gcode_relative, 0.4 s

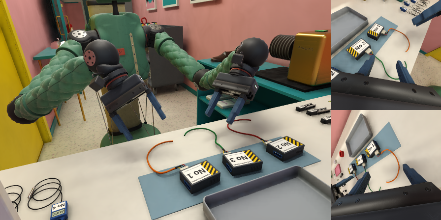R 979 -260 91, 58 24 -78, -34 -80 -49, 92. L 1034 -60 84, 16 -70 -70, -98 -21 -1, 60. Camera 1402 -429 343, -80 43 -42, 50 86 -5

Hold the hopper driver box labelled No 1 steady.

T1 G91 G1 X55.3 Y25.7 Z-6.1 A-14.6 B-1.7 C7.5 S92.0
T2 G91 G1 X23.1 Y-23.4 Z-13.0 A1.9 B1.2 C-0.3 S59.7
